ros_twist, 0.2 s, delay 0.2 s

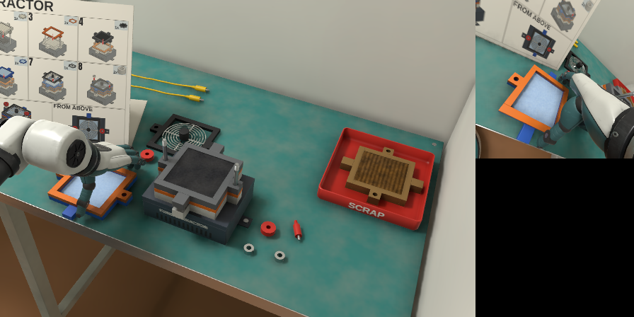R 401 -276 16, 0 0 -100, 100 -1 0, 96, tips 16 -27 114, 21 120 115, 4 120 117, -12 120 112, -29 117 92. Base. Camera -126 -735 733, 68 25 -69, 39 -92 6

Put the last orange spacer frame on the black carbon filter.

twist: {linear: {x: 0.000, y: 0.000, z: 0.000}, angular: {x: 0.00, y: 0.00, z: 0.00}}
gripper: {position: 0.096}
thumb: {thumb_x: 0.000, thumb_y: -0.026, thumb_z: -0.014}
index: {index_x: 0.000, index_y: -0.015, index_z: 0.008}
middle: {middle_x: 0.000, middle_y: -0.012, middle_z: 0.010}
ring: {ring_x: 0.000, ring_y: -0.020, ring_z: 0.013}
little: {little_x: 0.002, little_y: -0.015, little_z: 0.010}
cmd_vel: {linear: {x: 0.000, y: 0.000}, angular: {z: 0.00}}
